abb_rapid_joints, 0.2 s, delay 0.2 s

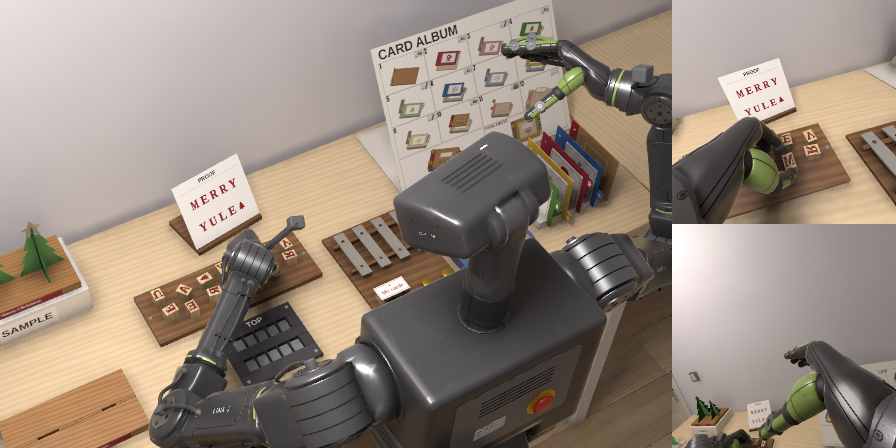R joints 16 52 48 128 97 -76 54, 360 -312 1271, 38 84 -39, 89 -22 40, 96, tips 15 -12 123, 21 106 124, 4 106 125, -13 107 122, -28 104 102. L joints 39 27 -52 97 27 -62 67, 541 49 844, 3 -43 -90, -100 -9 1, 10, tips 15 -29 124, 15 -64 126, 6 -44 70, -10 -40 62, -21 -39 56. Torso joints 431. Base. Camera -596 601 2373, 57 -35 -75, -50 -86 2
T_ROB_R: MoveAbsJ [15.8,52.0,47.5,128.2,96.9,-76.3,53.5], vmax, fine, tool0;
T_ROB_R: g_MoveTo 96.0;
T_ROB_R: Set_thumb [14.9,-12.0,123.1];
T_ROB_R: Set_index [21.1,105.6,124.2];
T_ROB_R: Set_middle [3.9,106.3,125.3];
T_ROB_R: Set_ring [-12.5,106.7,121.6];
T_ROB_R: Set_little [-28.2,104.4,102.2];
T_ROB_L: MoveAbsJ [38.5,27.1,-51.5,97.4,26.9,-62.1,66.9], vmax, fine, tool0;
T_ROB_L: g_MoveTo 10.1;
T_ROB_L: Set_thumb [15.1,-28.6,124.1];
T_ROB_L: Set_index [15.4,-63.6,125.6];
T_ROB_L: Set_middle [6.4,-43.6,70.5];
T_ROB_L: Set_ring [-9.5,-40.1,61.9];
T_ROB_L: Set_little [-20.6,-39.4,56.1];
Set_torso [431.3];
Set_base [0.0,0.0,0.0];

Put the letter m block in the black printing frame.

T_ROB_R: MoveAbsJ [15.8,52.0,47.6,128.3,96.9,-76.3,53.6], vmax, fine, tool0;
T_ROB_L: MoveAbsJ [38.8,29.4,-50.2,103.7,28.5,-66.7,67.7], vmax, fine, tool0;
T_ROB_L: g_MoveTo 0.0;
T_ROB_L: Set_thumb [16.0,-40.4,121.2];
T_ROB_L: Set_index [17.0,-52.1,122.4];
T_ROB_L: Set_middle [6.4,-43.7,65.6];
T_ROB_L: Set_ring [-9.4,-40.9,57.2];
T_ROB_L: Set_little [-20.6,-39.5,52.8];
Set_base [-0.1,0.1,0.0];
